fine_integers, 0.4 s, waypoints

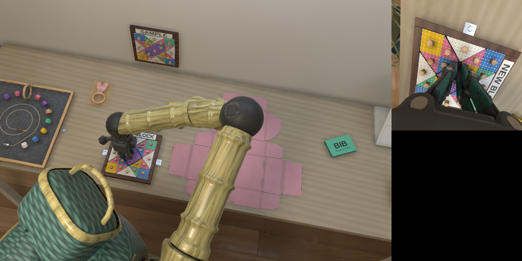R 465 217 834, 0 1 -100, 94 35 0, 10. Base. Camera 22 -312 2251, 42 22 -88, 51 -86 3
46513,21662,83408,-17952,-25735,-56,1034,0,0,0

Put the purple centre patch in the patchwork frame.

46438,21720,83388,-17951,-25735,-56,2050,0,1,-2
